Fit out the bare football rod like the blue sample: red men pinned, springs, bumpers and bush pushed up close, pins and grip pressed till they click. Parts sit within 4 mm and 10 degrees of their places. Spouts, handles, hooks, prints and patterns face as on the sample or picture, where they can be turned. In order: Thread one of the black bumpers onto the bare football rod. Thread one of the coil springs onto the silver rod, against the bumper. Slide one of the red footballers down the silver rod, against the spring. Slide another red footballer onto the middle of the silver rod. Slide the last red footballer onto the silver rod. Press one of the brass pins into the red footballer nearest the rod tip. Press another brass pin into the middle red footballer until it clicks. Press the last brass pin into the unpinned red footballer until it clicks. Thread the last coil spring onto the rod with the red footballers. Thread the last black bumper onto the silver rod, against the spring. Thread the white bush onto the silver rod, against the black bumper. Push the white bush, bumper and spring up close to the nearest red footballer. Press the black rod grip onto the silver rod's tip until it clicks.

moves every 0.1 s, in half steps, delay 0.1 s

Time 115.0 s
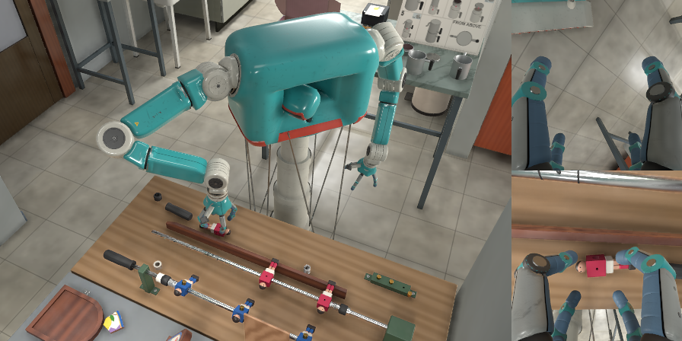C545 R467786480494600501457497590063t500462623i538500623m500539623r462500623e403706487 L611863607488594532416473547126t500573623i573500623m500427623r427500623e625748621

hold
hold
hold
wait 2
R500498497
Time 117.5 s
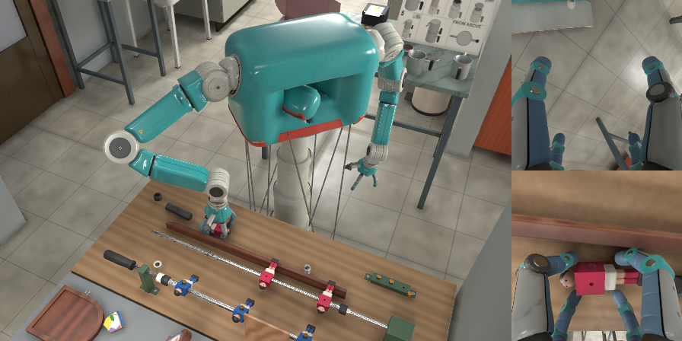C545 R466799483494600500456497590057t500465623i535500623m500535623r465500623e405715490 L611863607488594533416473547126t500573623i573500623m500427623r427500623e625748621

Rt500504500i496500500m500495500r504500500
Ri496500500m500495500r504500500
Rt500504500i496500500m500495500r504500500
Rt500504500i496500500m500495500r504500500
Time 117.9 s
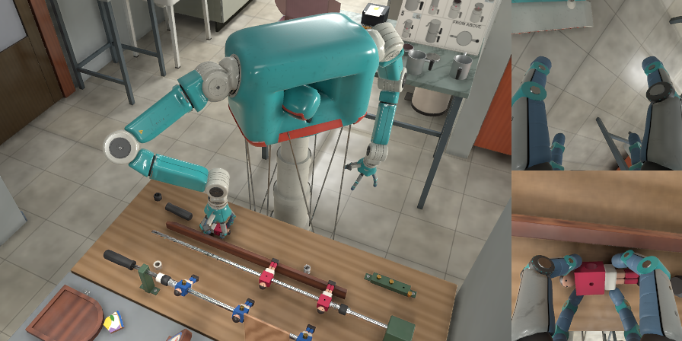C545 R466799483494600500456497590047t500469623i531500623m500530623r469500623e405715490 L611863607488594532416473547126t500573623i573500623m500427623r427500623e625748621

Rm500495500r504500500
Rt500498500i496500500m500495500r499500500
Rm500495500
Ri496500501m500495500
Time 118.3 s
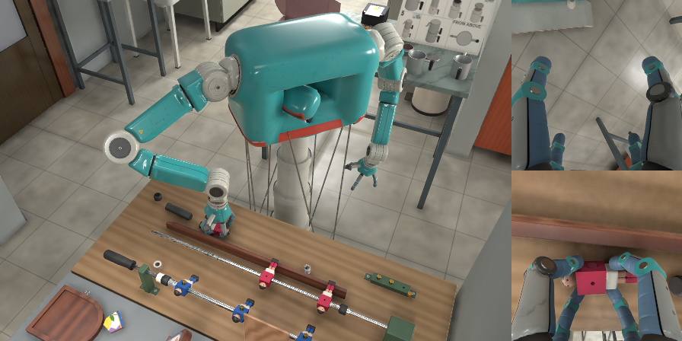C545 R466799483494600500456497590044t500468623i527500623m500526623r469500623e405715490 L611863607488594532416473547126t500573623i573500623m500427623r427500623e625748621

Rt500505499i495500499m500494498r507500499
Rt500515496i482500493m500481491r520500493
Rt500523491i471500484m500471483r531500485
Rt500523489i469500481m500468480r532500483
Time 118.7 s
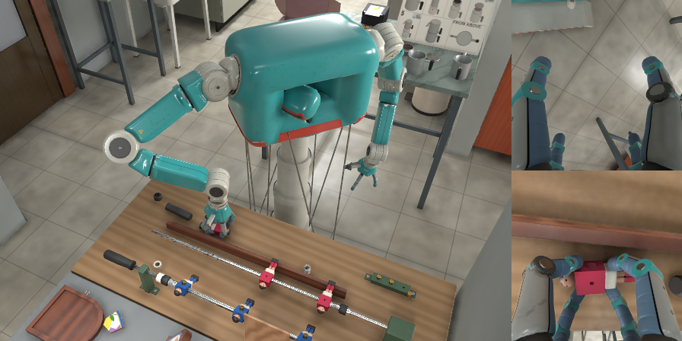C545 R466799483494600500456497590038t500471623i525500622m500523622r473500622e405715490 L611863607488594533416473547126t500573623i573500623m500427623r427500623e625748621

Ri470500482m500470481r530500484
Rt500521490i471500483
hold
hold
R500480500500502500500
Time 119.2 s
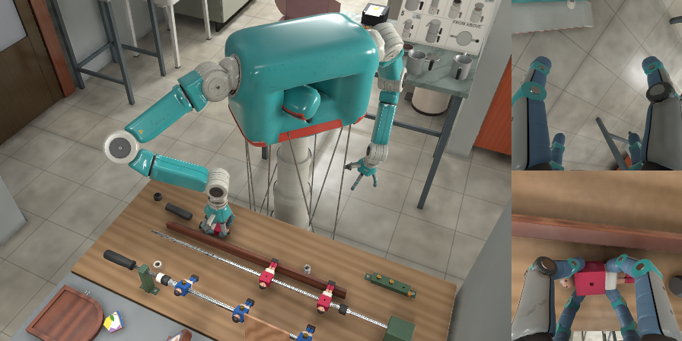C545 R466799483494600500456497590037t500472622i524500622m500523622r473500622e405715490 L611863607488594533416473547126t500573623i573500623m500427623r427500623e625748621

R496458501500506500500
R470438498502524499500
R442428493502546499500
R426436478500558497500
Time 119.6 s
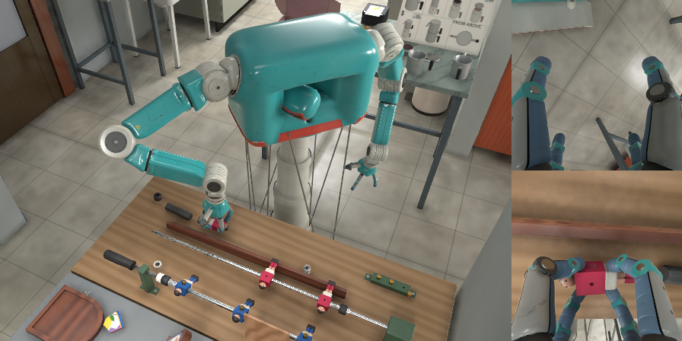C545 R460787482495600502474497596037t500472622i524500622m500523622r473500622e399701492 L611863607488594533416473547126t500573623i573500623m500427623r427500623e625748621

R419454457500562497500
R418476430502562499500
R421494412502558499500
R421502409503556500500i471501484m501470482r530501484
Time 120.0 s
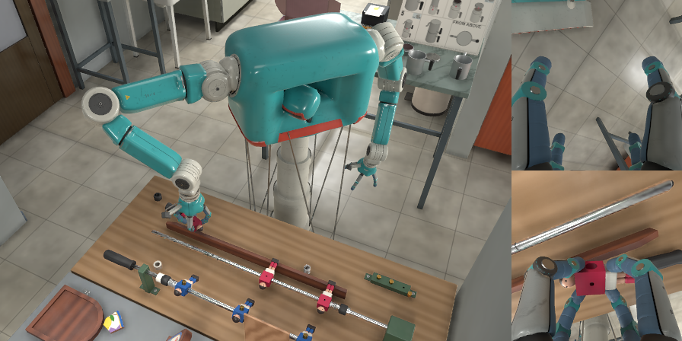C545 R442782469498600504519496598037t500472622i524500622m500523622r473500622e396681495 L611863607488594533416473547126t500573623i573500623m500427623r427500623e625748621

R423502421503556500500i471501484m501470482r530501484
R425502452503556500500i471501484m501470482r530501484
R427502487503558500500i471501484m501470482r530501484
R429502527503560503500i471502484m501470482r530502484
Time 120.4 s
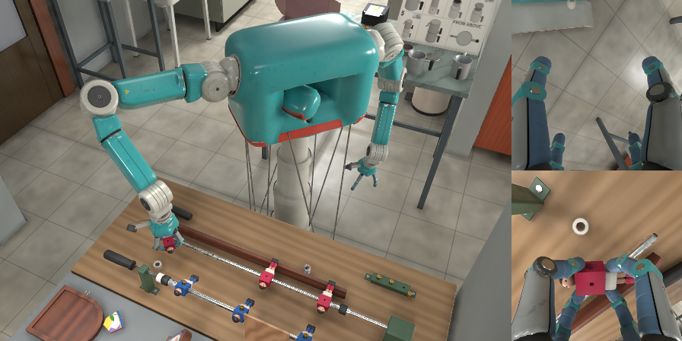C545 R426782457501600507559494581037t500472622i524500622m500523622r473500622e396678496 L611863607488594533416473547126t500573623i573500623m500427623r427500623e625748621

R430504559504560502500i471502484m501470482r530502484
R433504585504562502500i471502484m501470482r530502484
R436508596505560503500i471502484m501470482r530502484
R454526576504544502500i471502484m501470482r530502484
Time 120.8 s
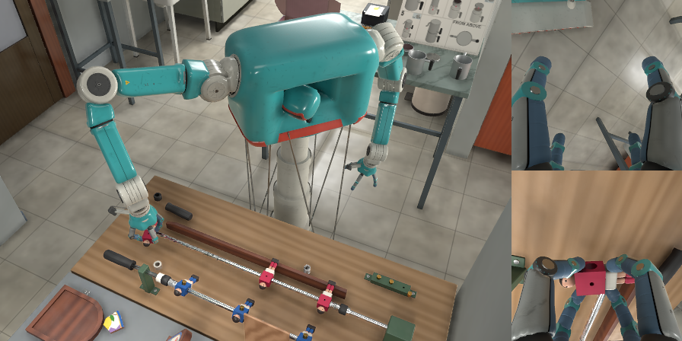C545 R413784471503600509586493550037t500472622i524500622m500523622r473500622e397667500 L611863607488594533416473547126t500573623i573500623m500427623r427500623e625748621

R472542545503528500500t500521490i471502484m501470482r530502484
R488530520503512500500i471502484m501470482r530502484
R496510508i471502484m502470482r530502484
R501498502i471502484m502470482r530502483
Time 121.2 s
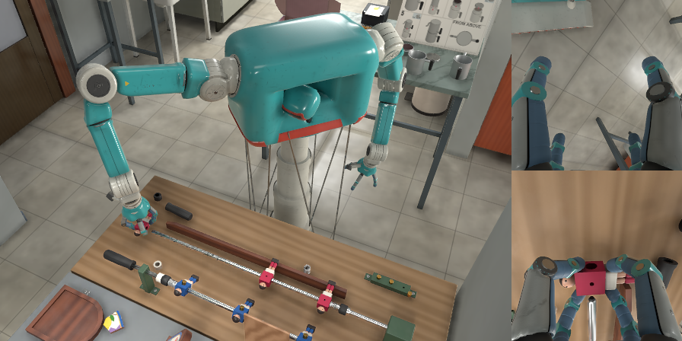C545 R407791480505599510594492534037t500472622i524500622m500523622r473500622e396670501 L611863607488594533416473547126t500573623i573500623m500427623r427500623e625748621

R500498500500500500500i471502484m502470482r530502483
R500498500i471502484m502470482r530502483
R502498499i471503484m502470482r530503483
R511498494i471503484m502470482r530503483
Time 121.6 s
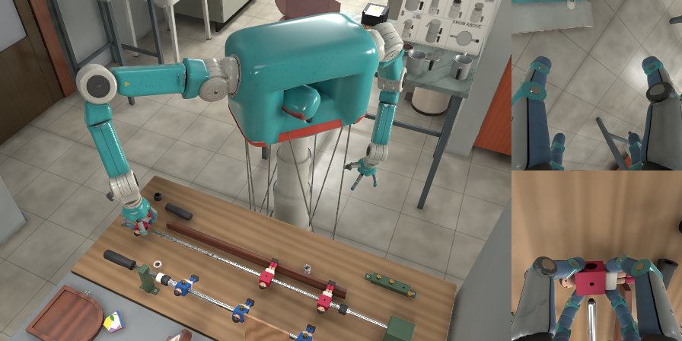C545 R407790480505599510594492533037t500472622i524500622m500523622r473500622e396670501 L611863607488594532416473547126t500573623i573500623m500427623r427500623e625748621

R520500489502500499500i471503484m502470482r530503483
R526500487503502497500i471503484m502470482r530503483
R529500485i471503484m502470482r530503483
R533498484i471503484m502470482r530503483
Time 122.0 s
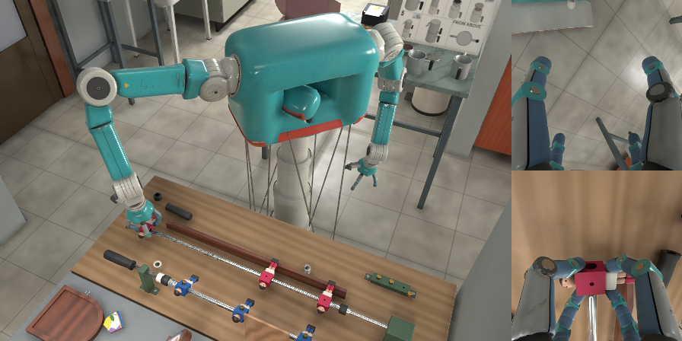C545 R413791477506599511594491532037t500472622i524500622m500523622r473500622e395673500 L611863607488594533416473547126t500573623i573500623m500427623r427500623e625748621

R536498484i471503484m502470482r530503483
R548498477i471503484m502470482r530503483
R563498470i471503484m502470482r530503483
R575498462i471503484m502470482r530503483e504542479
